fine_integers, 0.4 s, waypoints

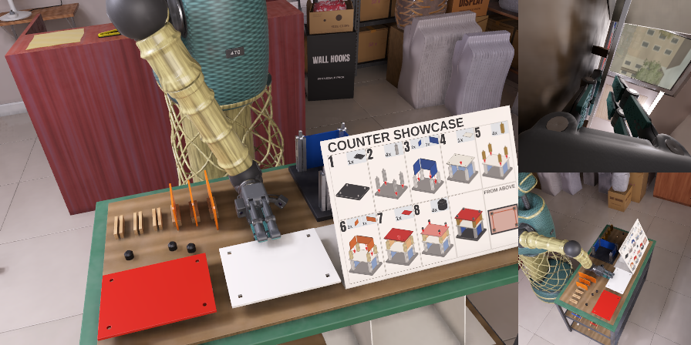R 800 -171 827, 98 -16 -10, 10 -1 100, 21. Camera 1474 -425 1491, -78 29 -56, 39 92 -8
80000,-17052,82738,13594,11520,10426,2109

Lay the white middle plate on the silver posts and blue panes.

79998,-17100,82834,13525,11472,10460,12
